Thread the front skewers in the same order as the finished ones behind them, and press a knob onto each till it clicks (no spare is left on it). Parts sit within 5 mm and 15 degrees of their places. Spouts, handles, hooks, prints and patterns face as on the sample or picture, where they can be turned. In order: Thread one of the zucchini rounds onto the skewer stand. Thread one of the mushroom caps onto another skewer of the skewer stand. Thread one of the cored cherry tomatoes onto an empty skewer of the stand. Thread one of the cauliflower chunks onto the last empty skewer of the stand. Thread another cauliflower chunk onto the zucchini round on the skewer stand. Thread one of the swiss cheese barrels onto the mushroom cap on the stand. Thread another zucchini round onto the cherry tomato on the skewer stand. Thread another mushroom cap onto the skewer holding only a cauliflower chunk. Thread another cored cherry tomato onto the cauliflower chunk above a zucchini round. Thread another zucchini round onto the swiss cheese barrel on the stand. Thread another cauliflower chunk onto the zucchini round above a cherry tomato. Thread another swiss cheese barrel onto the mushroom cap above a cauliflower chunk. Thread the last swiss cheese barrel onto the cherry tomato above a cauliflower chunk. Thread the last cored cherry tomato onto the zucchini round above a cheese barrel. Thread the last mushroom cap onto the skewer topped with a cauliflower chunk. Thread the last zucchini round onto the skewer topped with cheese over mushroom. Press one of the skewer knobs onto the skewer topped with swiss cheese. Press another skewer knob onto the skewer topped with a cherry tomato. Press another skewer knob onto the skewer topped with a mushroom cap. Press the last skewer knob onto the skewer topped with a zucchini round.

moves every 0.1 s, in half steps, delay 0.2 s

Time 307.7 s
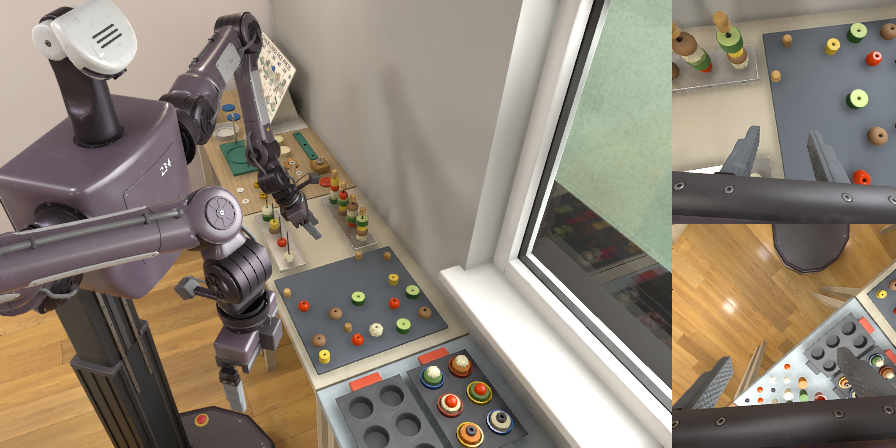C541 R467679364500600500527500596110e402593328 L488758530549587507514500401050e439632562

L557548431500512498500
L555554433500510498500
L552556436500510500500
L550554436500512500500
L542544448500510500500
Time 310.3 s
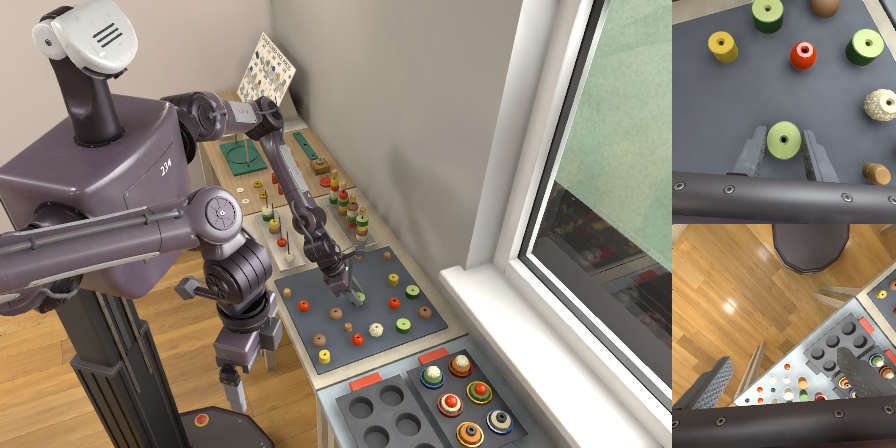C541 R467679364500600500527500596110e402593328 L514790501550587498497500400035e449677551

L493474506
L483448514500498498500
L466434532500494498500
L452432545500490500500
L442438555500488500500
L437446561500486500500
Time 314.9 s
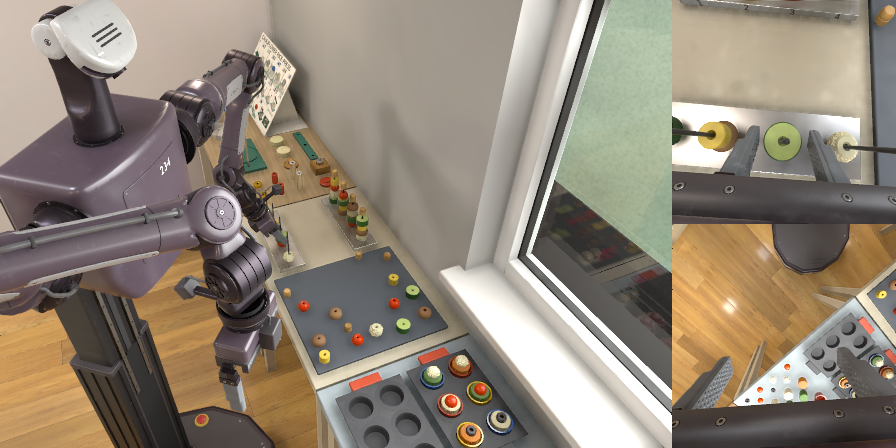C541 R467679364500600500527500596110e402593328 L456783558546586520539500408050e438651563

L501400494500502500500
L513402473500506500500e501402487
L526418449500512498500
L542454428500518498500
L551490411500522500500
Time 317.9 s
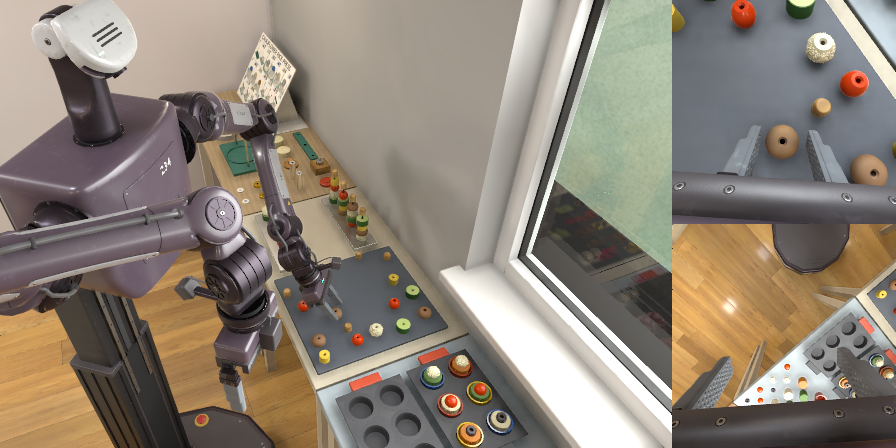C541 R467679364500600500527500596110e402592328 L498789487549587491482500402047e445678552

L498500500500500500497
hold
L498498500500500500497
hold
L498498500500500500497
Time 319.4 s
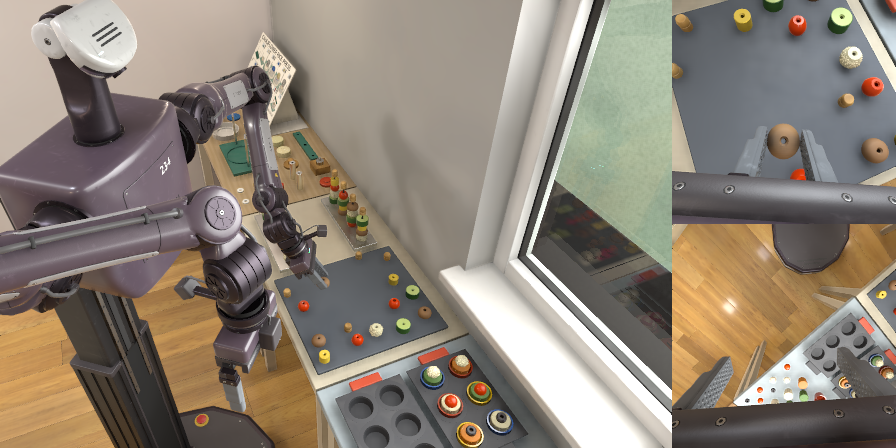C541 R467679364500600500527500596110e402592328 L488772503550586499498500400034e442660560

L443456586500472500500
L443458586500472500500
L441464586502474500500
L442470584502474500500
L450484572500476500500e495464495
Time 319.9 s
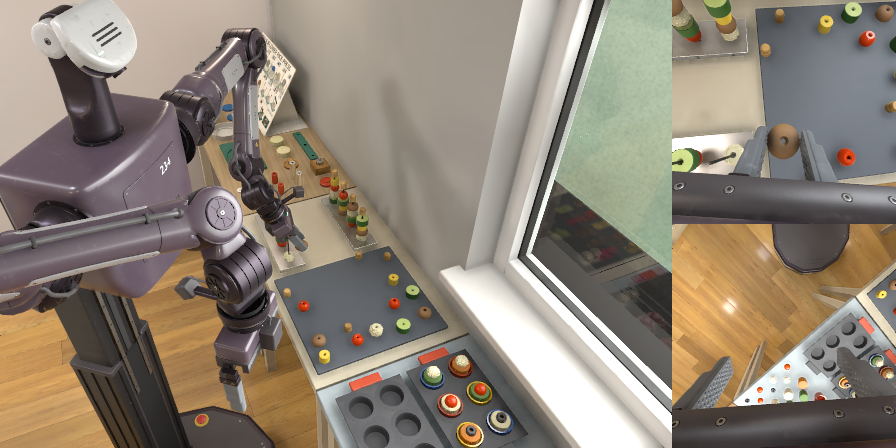C541 R467679364500600500527500596110e402592328 L473759527549587512524500403034e441636562

L463496555500482500500
L480500529
L491500508502498500500
hold
hold
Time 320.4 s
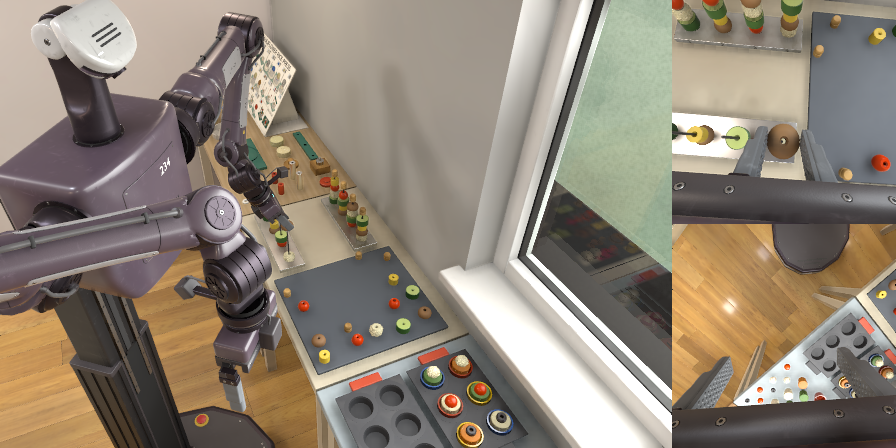C541 R467679364500600500527500596110e402593328 L463757542546587520539500408034e441627561

hold
hold
L496508499
L493518497
L496522499
L498522498
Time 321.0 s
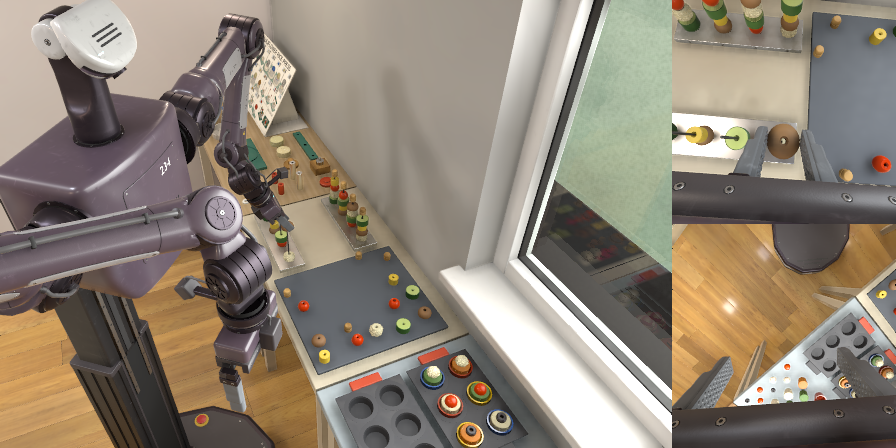C541 R467679364500600500527500596110e402593328 L463758541546586520539500408034e441628561

L498524498
L497528497
L497530497
L497530497
L497530497
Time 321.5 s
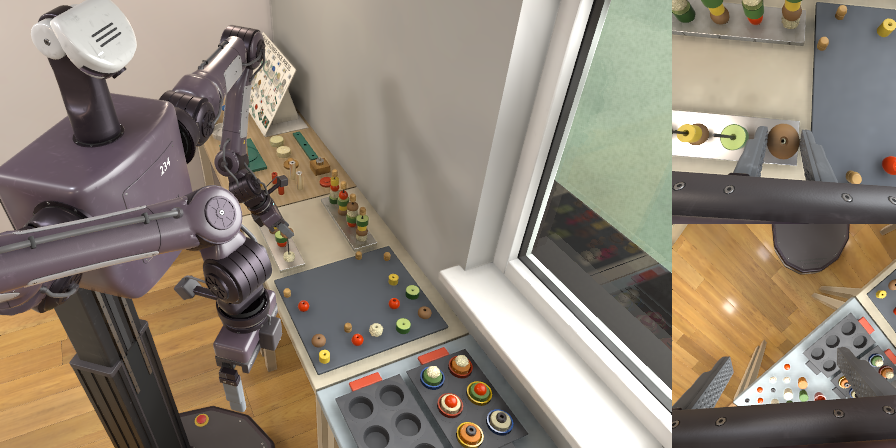C541 R467679364500600500527500596110e402593328 L463765542546586520539501408034e440637563

L497532497
L497532497
L497530497498500500497
L498530498
L497530497
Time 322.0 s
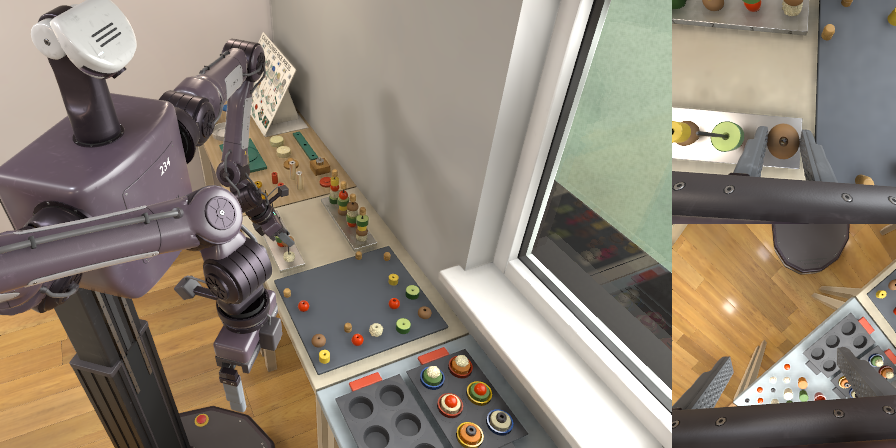C541 R467679364500600500527500596110e402593328 L463773542546586520539500408034e440645563

L499530496
L499530496
L497526497
L497518497500500500515
L499510496
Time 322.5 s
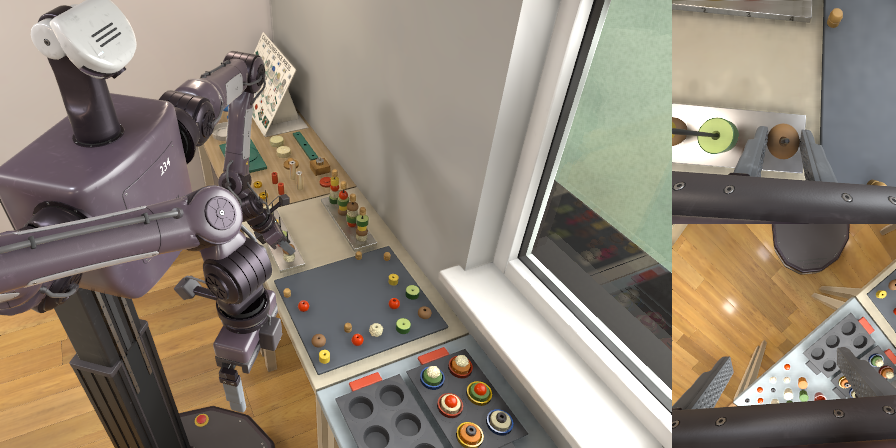C541 R467679364500600500527500596110e402593328 L463781542546586520539500408034e439653563

hold
hold
hold
hold
hold
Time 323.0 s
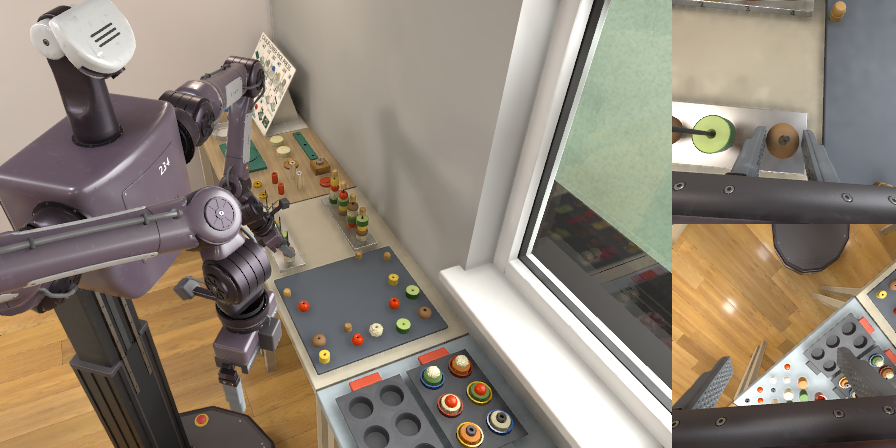C541 R467679364500600500527500596110e402593328 L463783541546586520539501408049e439654562

hold
hold
hold
hold
L498472500
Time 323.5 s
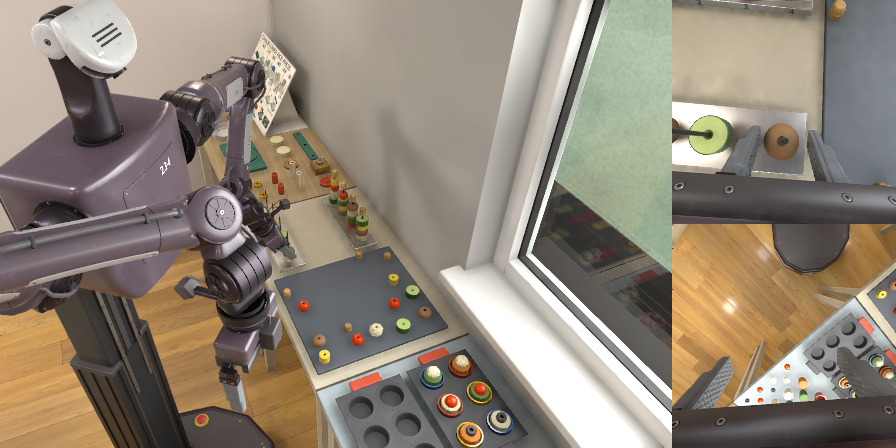C541 R467679364500600500527500596110e402593328 L463783541546586520539500408049e439654562

L498444498500500500494
L497420497
L500406490500502500500
L505404474500508500500
L509416457500512500500
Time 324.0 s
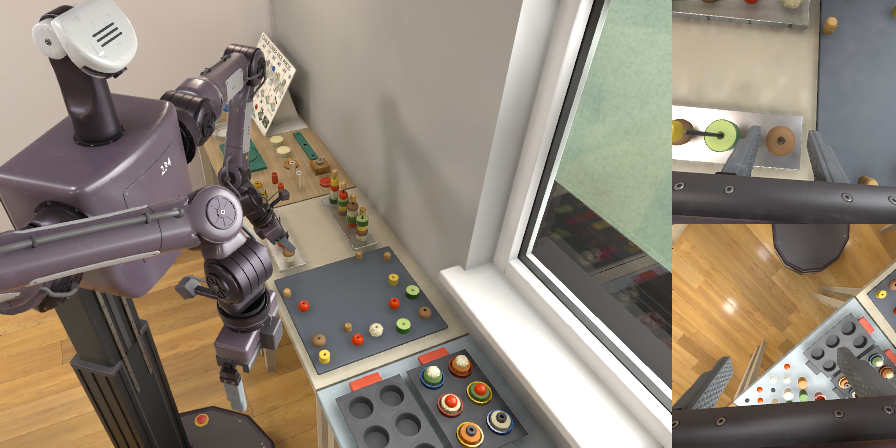C541 R467679364500600500527500596110e402593328 L463772541546587520539500408049e440644563

L516452433500520498500
L524490413500526498500
L523524409500528500500
L522544411500526500500
L523552415500526500500
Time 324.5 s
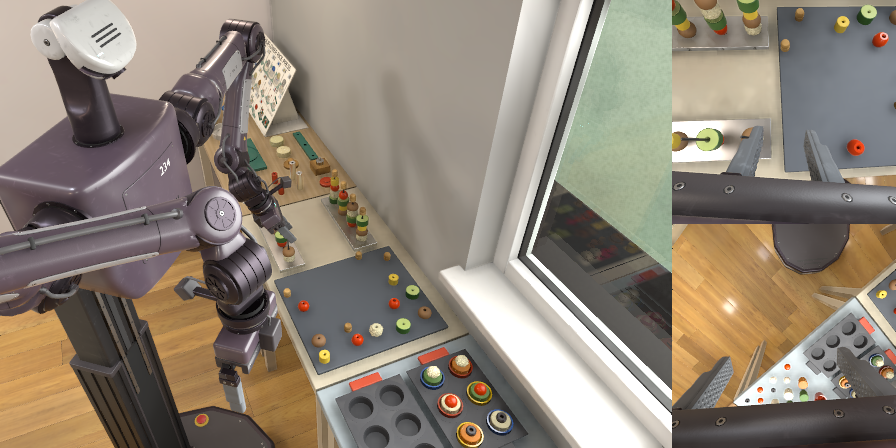C541 R467679364500600500527500596110e402593328 L467756527548587513525500403043e441632562

L521556416500526500500
L519560418500524500500
L519560424498522498500
L512552440498518500500
L507538456500512500500
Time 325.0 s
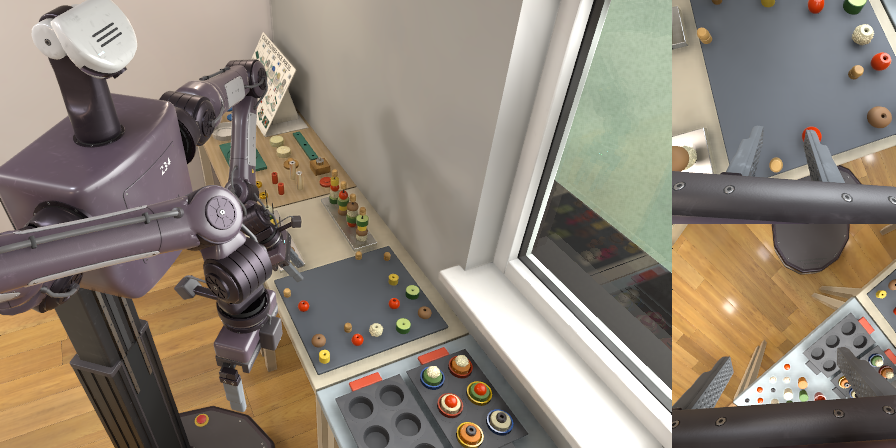C541 R467679364500600500527500596110e402593328 L474771503550587501501501400043e440658562

L503520477
L498506492500502500500
L498498500
hold
L498502500
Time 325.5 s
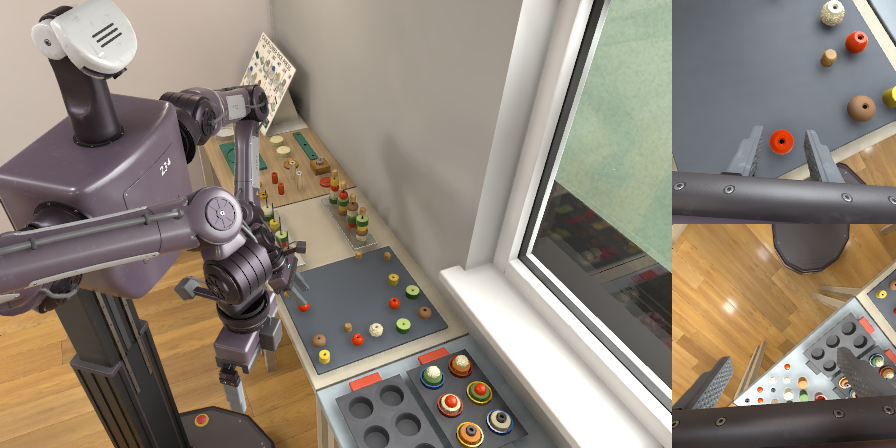C541 R467679364500600500527500596110e402593328 L476780493550587496491500400043e440670558

L496520499
L496536499500500500496
L496538499
L496532501e506522489
L496522501
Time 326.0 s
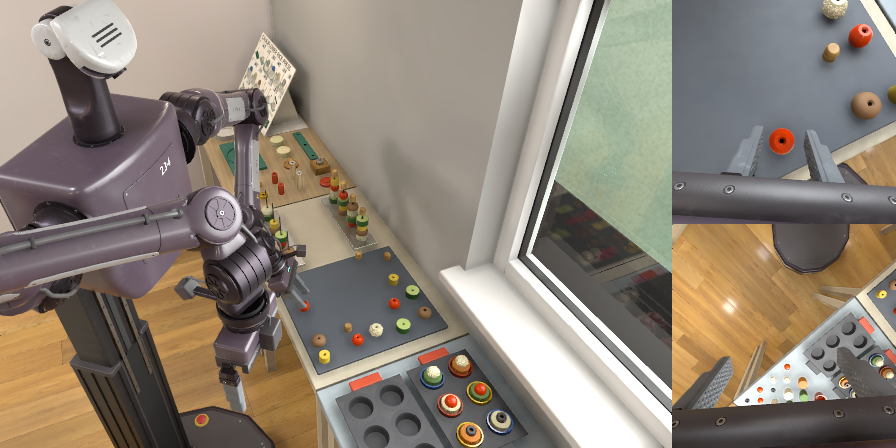C541 R467679364500600500527500596110e402593328 L476784493550587495490500400043e439673557

L500510500500500498496
hold
L498500498500500500496
hold
L498500500500500500496
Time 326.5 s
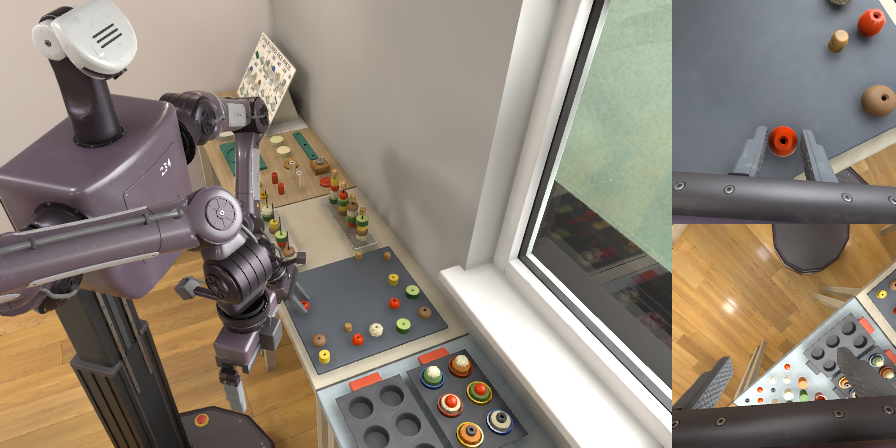C541 R467679364500600500527500596110e402593328 L476790493550586495490500400031e440677555

hold
L498500500500500500496
L498500500500500500506
L498500500500500500506
L495486507500500500506
L492464518500498500500
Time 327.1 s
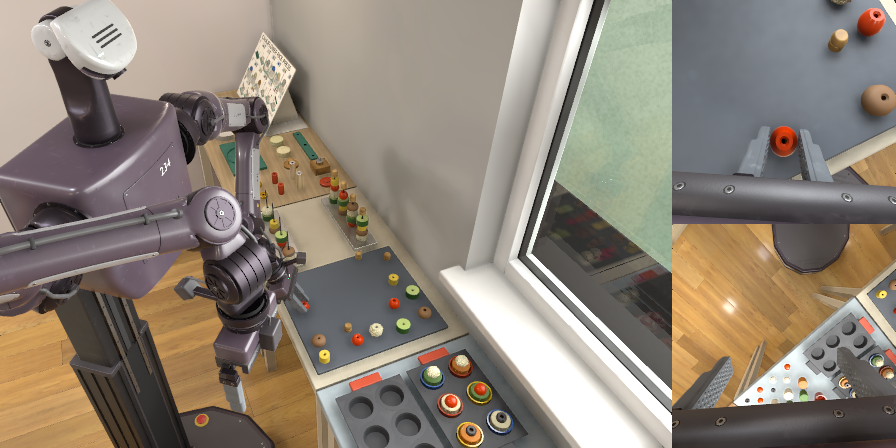C541 R467679364500600500527500596110e402593328 L476790493550586495490500400028e440677555

L486442532500494500506
L483424545500492500500
L479416554500492500500
L476418560500492500500
L474426569500490500500
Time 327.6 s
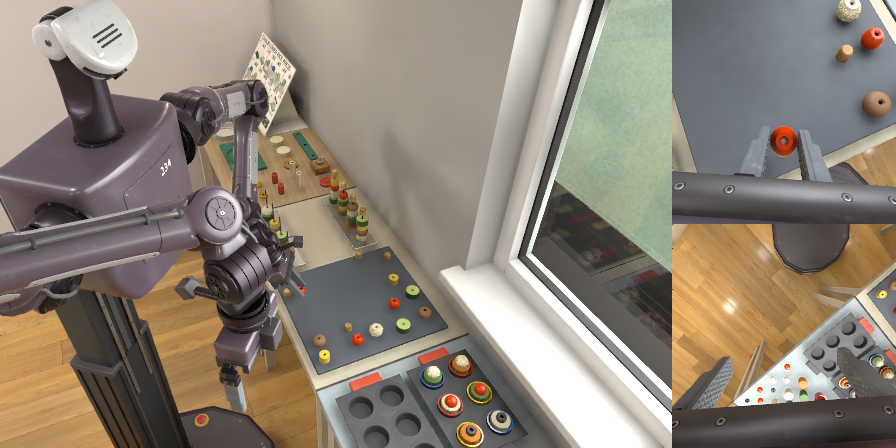C541 R467679364500600500527500596110e402593328 L474778500550587497494500400028e440664560

L472436578500488500500
L469448584500488498500
L466462589502486498500
L465474593502486500500
L464486598500486500500
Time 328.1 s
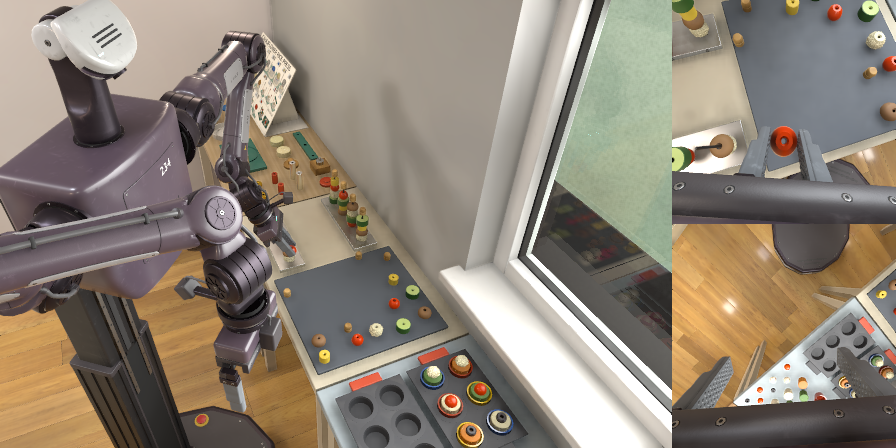C541 R467679364500600500527500596110e402593328 L467759520550587502504500400028e441636563

L464494600500486500500
L462500598500486500500
L462502598502484500500
L462502600502484500500
L464502598500486500500
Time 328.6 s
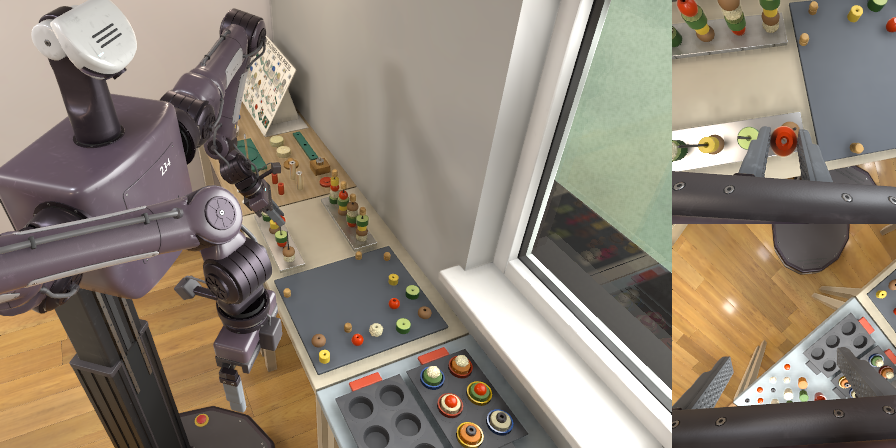C541 R467679364500600500527500596110e402593328 L457756547549587508517500402028e442625560

L463500596500486500500
L462500598502486500500
L462500598502486500500
L465500585500486500500
L472498569500488500500
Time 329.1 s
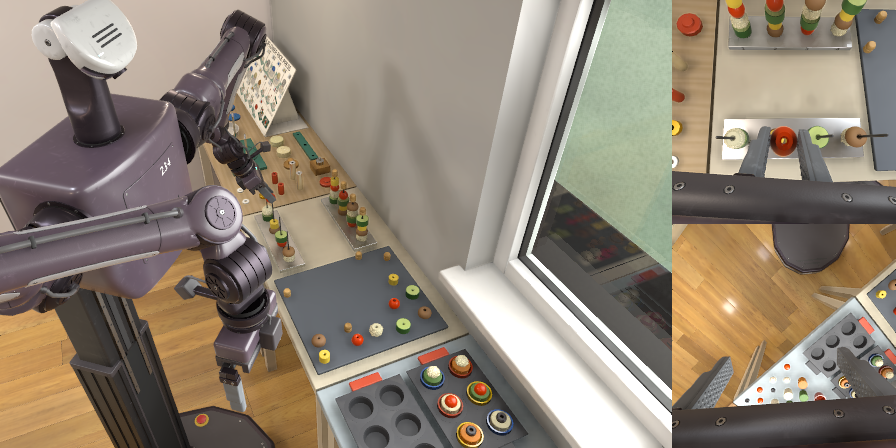C541 R467679364500600500527500596110e402593328 L447756578547587516532500405028e442628561

L483498543
L491498516502498500500
L496498501
hold
hold
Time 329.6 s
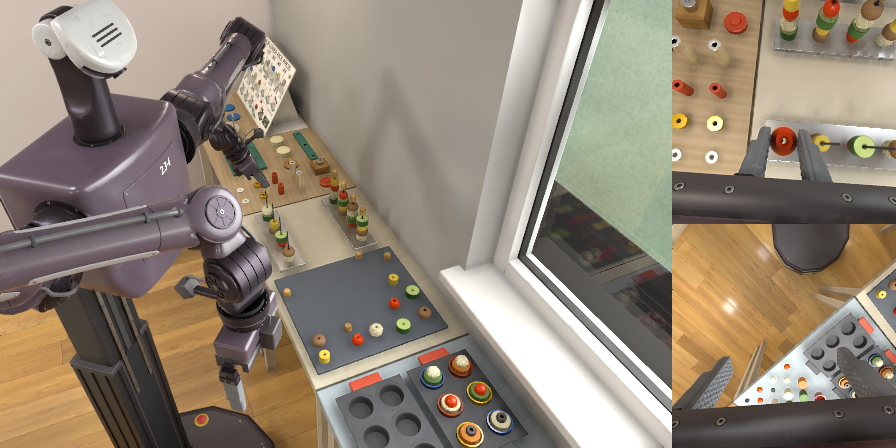C541 R467679364500600500527500596110e402593328 L442757591546587519539500408028e441631562

hold
L500510500
L500522500
L500524500
L500524498
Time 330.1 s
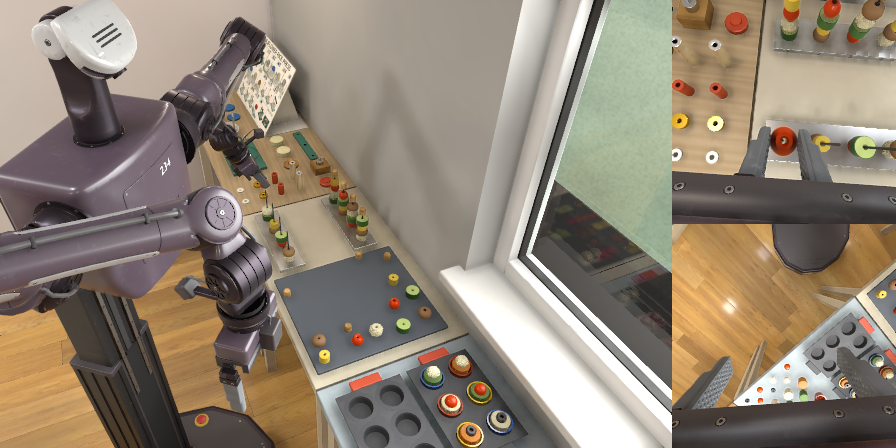C541 R467679364500600500527500596110e402593328 L442757591546587519539500408028e441632562

L498530498
L497538497
L500544498
L498546498500500500506
L498546498
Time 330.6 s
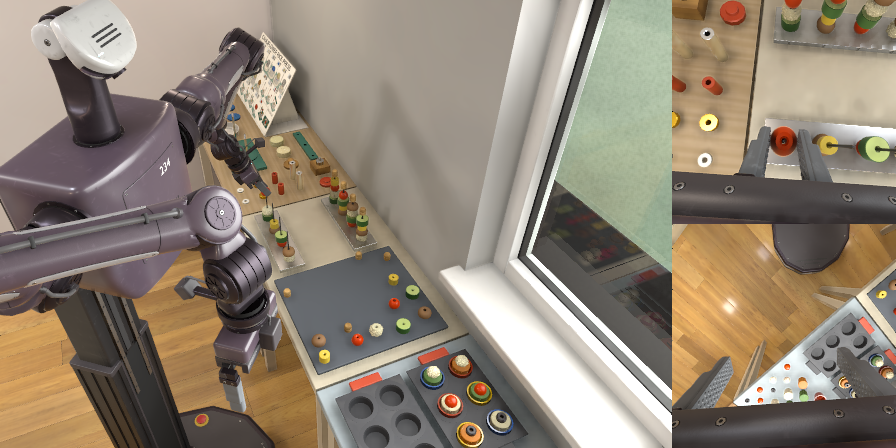C541 R467679364500600500527500596110e402593328 L442766592546586520539500408028e439639563

L498542498
L497532497
L499520496500500500515
L500510498
hold
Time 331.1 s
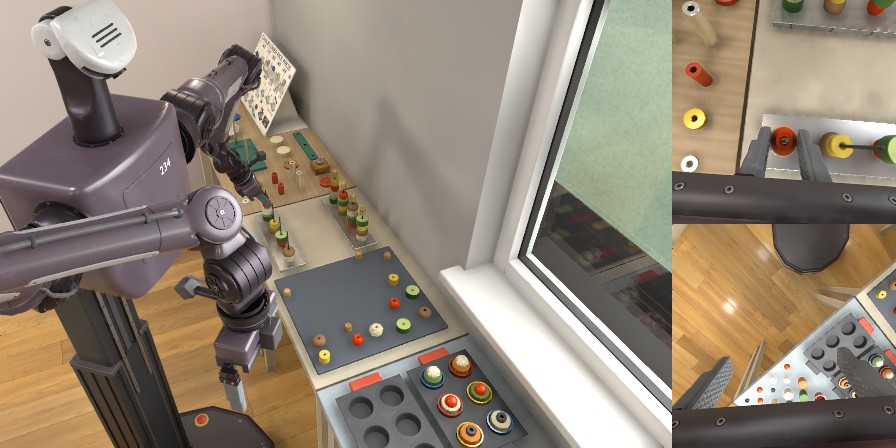C541 R467679364500600500527500596110e402593328 L442777592546586520539500408028e437649564

hold
hold
hold
hold
hold
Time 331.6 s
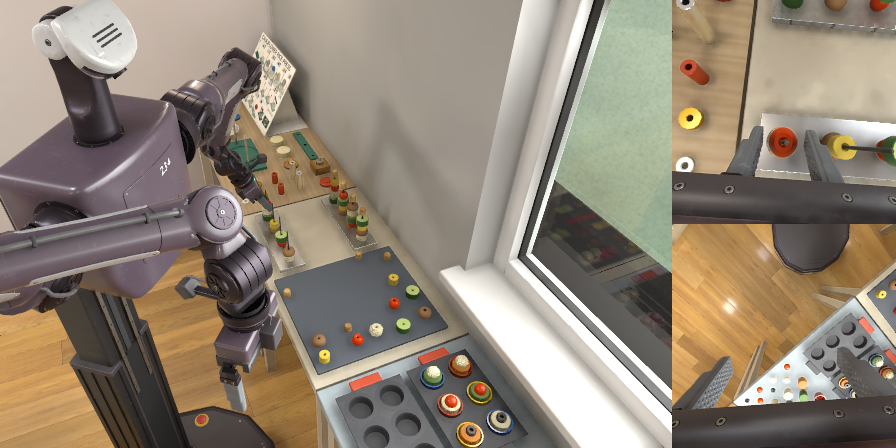C541 R467679364500600500527500596110e402593328 L443779592546586520539500408043e437650564

hold
L498470498500500500507
L498440498
L501414496
L510406490
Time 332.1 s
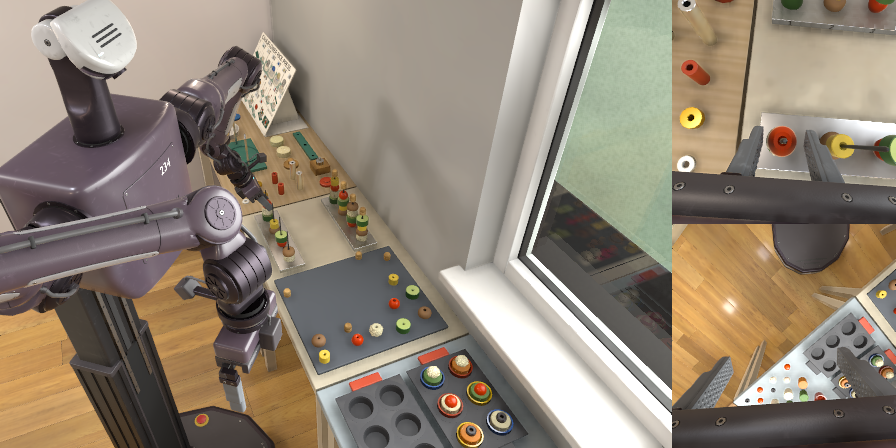C541 R467679364500600500527500596110e402593328 L442774592546587520539500408043e438644564

L536432470500504500500
L566470445500508500500
L582496435500510500500e498460492
L584508435500510500500
L584512435498510500500
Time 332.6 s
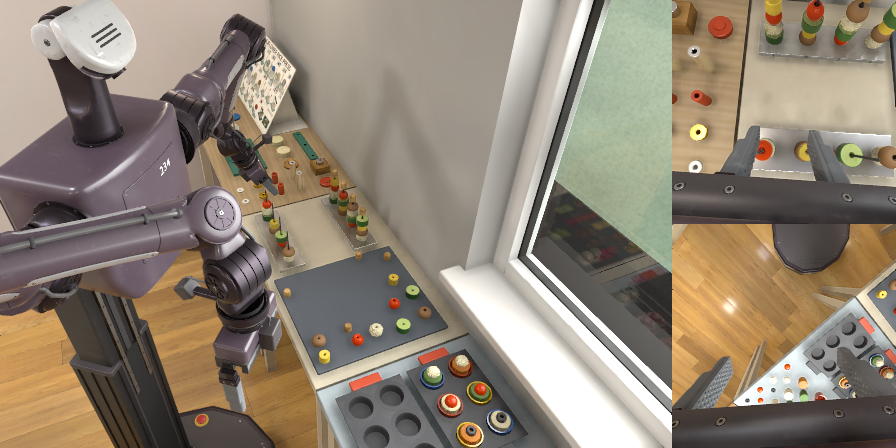C541 R467679364500600500527500596110e402593328 L451758585547587519536501407050e442628561

L582512435500510500500
L584512433500510498500
L584510433500508500500
L584510433500508500500
L584510433500510500500
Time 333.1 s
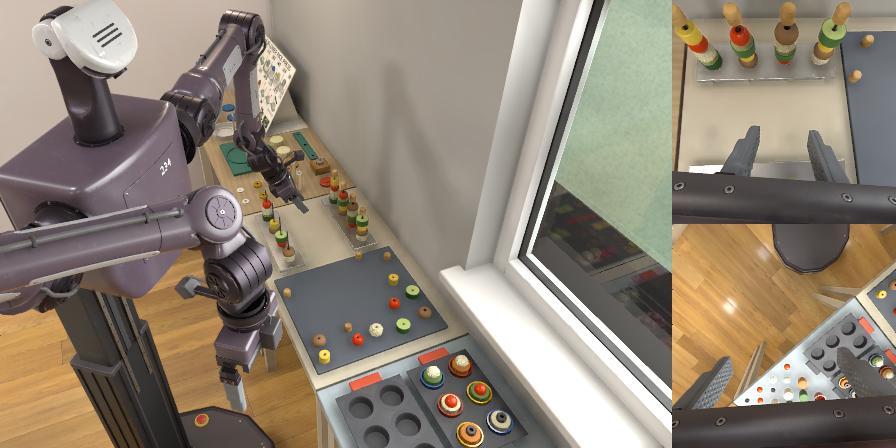C541 R467679364500600500527500596110e402593328 L478762565548587513526500404050e441626561

L584512435500510500500
L582510435500510500500
L582510433500510500500
L582510435500508500500
L582514433500508500500
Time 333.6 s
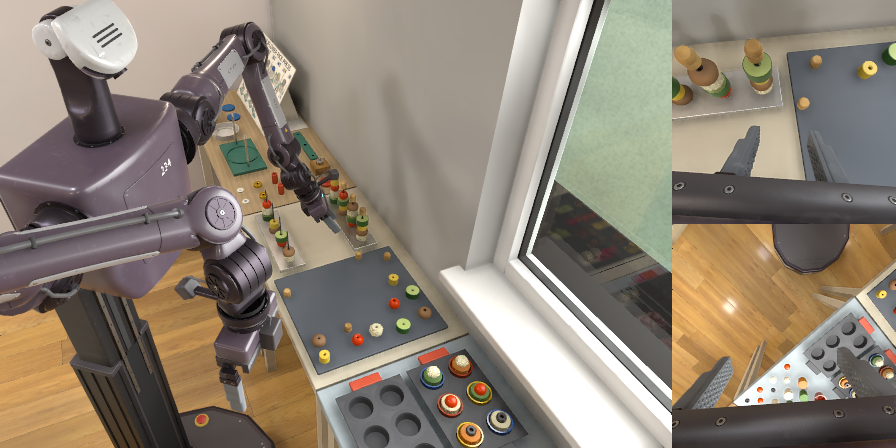C541 R467679364500600500527500596110e402593328 L502765547549587509517501401050e441638563

L582518433500510498500
L582522435500510498500
L580524436500510500500
L580526434500508500500
L580524436500508500500
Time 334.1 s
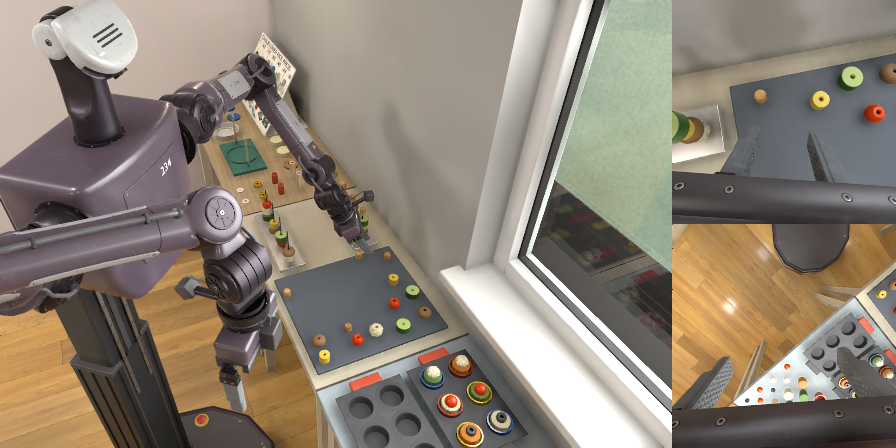C541 R467679364500600500527500596110e402593328 L523770531550586505509500400050e444656561

L580524436500510500500
L578524436500510500500e552562438
L564520447500508500500
L547512461
L520506479500502498500
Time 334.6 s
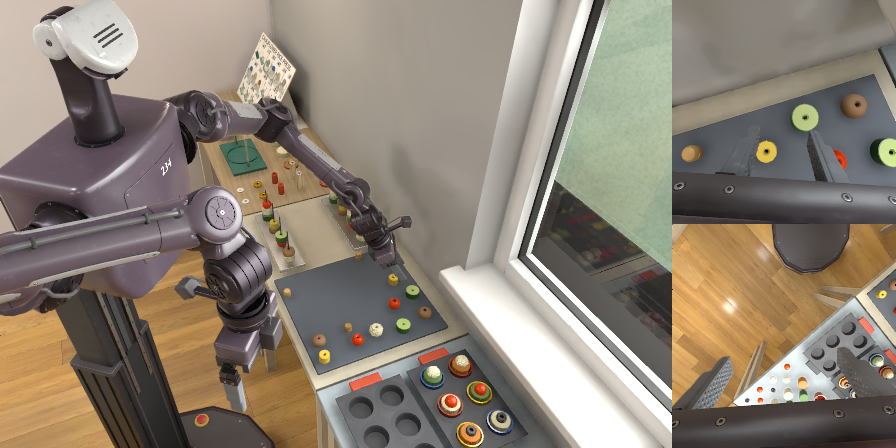C541 R467679364500600500527500596110e402593328 L546778513549587500500500400050e455678547

L503498495
L497496503
hold
L498502498
L497520497
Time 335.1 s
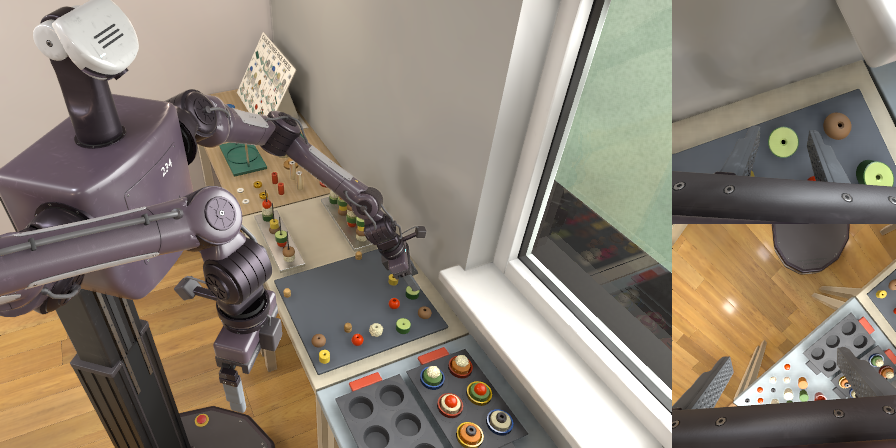C541 R467679364500600500527500596110e402593328 L553780508550587499498500400050e460681541

L497538495500500500495
L495540495
L497530497502500500495
L496518499
L498508500500500500495
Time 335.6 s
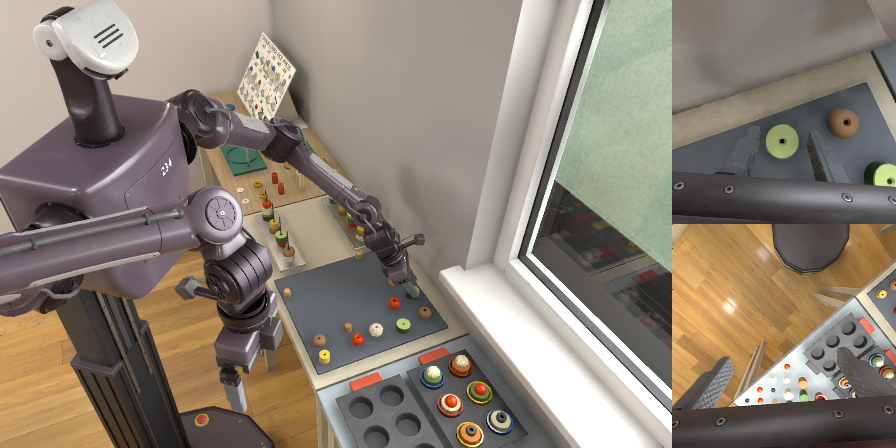C541 R467679364500600500527500596110e402593328 L553788507550587499498500400048e461686537

hold
L498500498
hold
hold
L498496500500500498495
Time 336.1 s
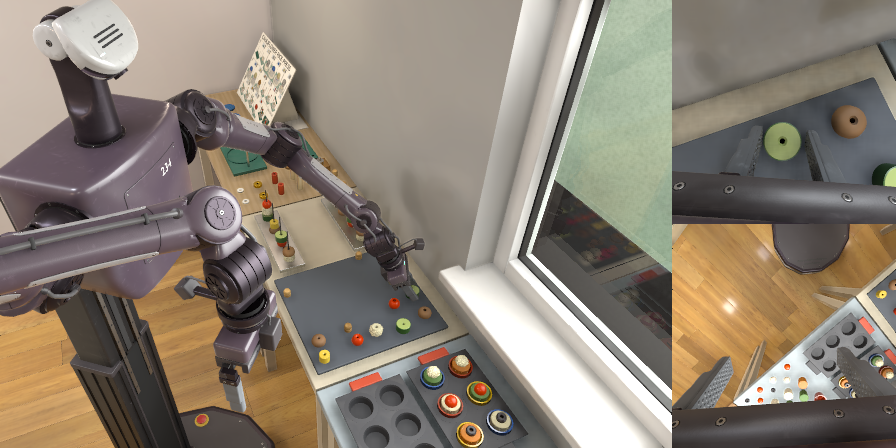C541 R467679364500600500527500596110e402593328 L553790507550587499498500400040e461687536

hold
L496498501500500500495
hold
L498498498500500500495
L498496498500500500504
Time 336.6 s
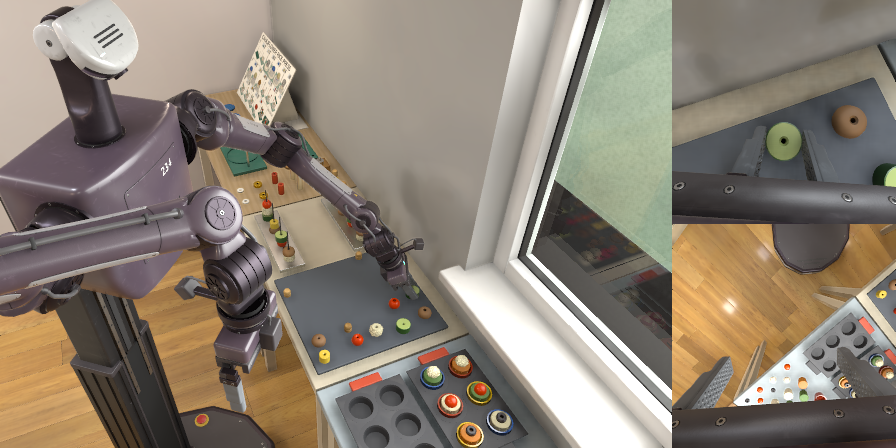C541 R467679364500600500527500596110e402593328 L552790507550587499498500400036e461686536

hold
L498494500
L491474504
L478450511500498500500
L453440529500494500500
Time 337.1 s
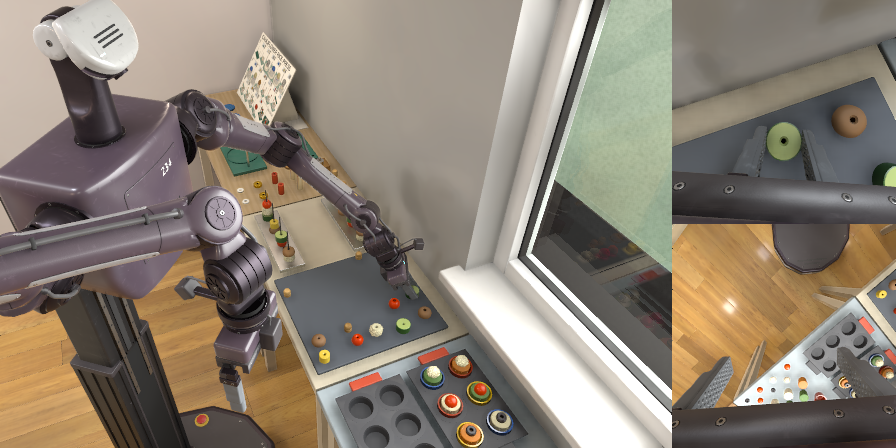C541 R467679364500600500527500596110e402593328 L552790507550587499498500400035e461686536

L434440543500492500500
L419450550500492500500
L415460553500490500500
L414468555500490500500
L414472555500490500500
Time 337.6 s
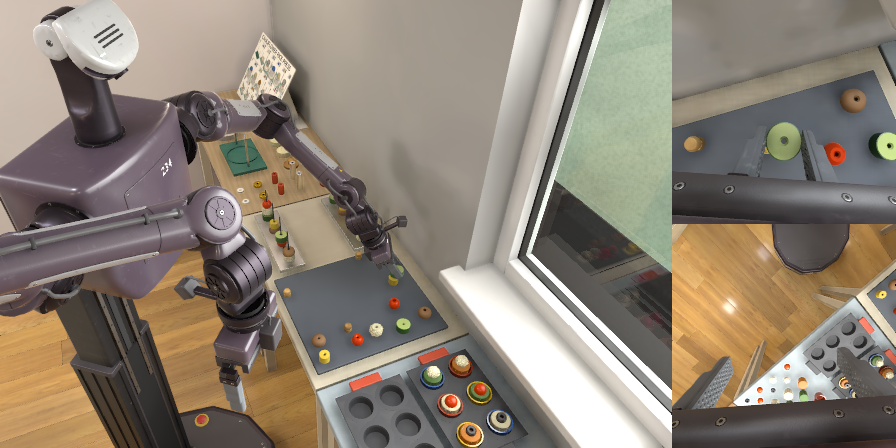C541 R467679364500600500527500596110e402593328 L536775517550587502504500400035e449668555

L411474554500490500500
L411474554500490500500
L412474556500490500500
L412474556500490500500
L412474556500490500500
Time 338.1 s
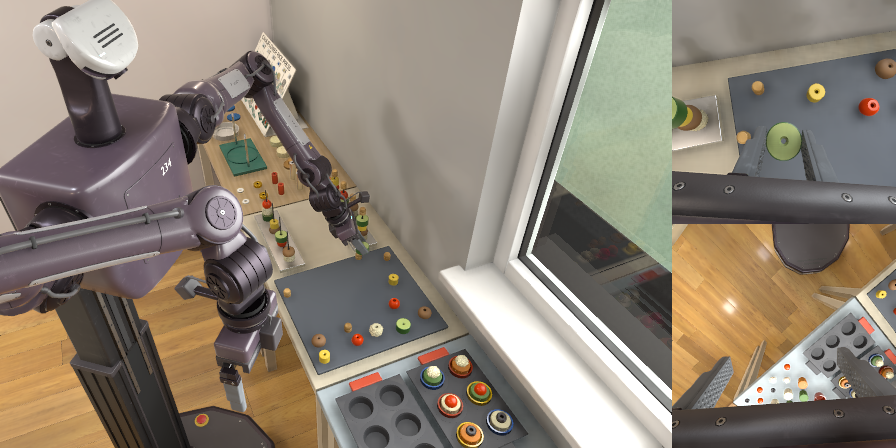C541 R467679364500600500527500596110e402593328 L515768531550587507513500401035e443649562

L412474556500490500500
L412476556500490500500
L412476556500490500500
L410478556500490500500
L410482556500490500500
